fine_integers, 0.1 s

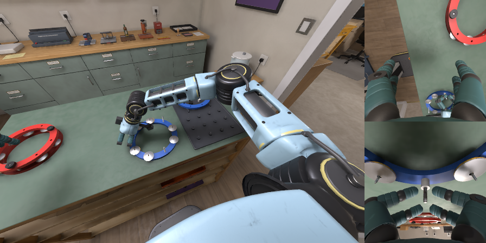R 513 62 29, 17 47 -87, -94 34 0, 21, tips 19 -19 109, 19 19 109, -19 15 108, -19 -12 108. L 437 343 199, 0 0 -100, 98 -21 0, 112, tips 19 66 131, 19 -66 131, -19 -66 131, -19 66 131. Base. Head -26 49. Camera 124 -33 495, 59 -29 -76, -44 -90 0
51259,6239,2898,-15427,21993,4084,2086,1856,-1852,10910,1857,1854,10932,-1857,1511,10797,-1857,-1192,10790,43680,34327,19863,-24479,-19690,1,11170,1857,6609,13105,1857,-6611,13103,-1857,-6610,13103,-1857,6612,13102,0,0,0,-4598,8561

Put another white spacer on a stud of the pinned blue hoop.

51326,6024,5652,-15425,22003,4097,2412,1856,-1987,10923,1857,2004,10944,-1857,1835,10852,-1857,-1938,10857,43680,34315,19867,-24479,-19692,1,11170,1857,6609,13105,1857,-6611,13103,-1857,-6610,13103,-1857,6611,13102,-15,-19,0,-4588,8557
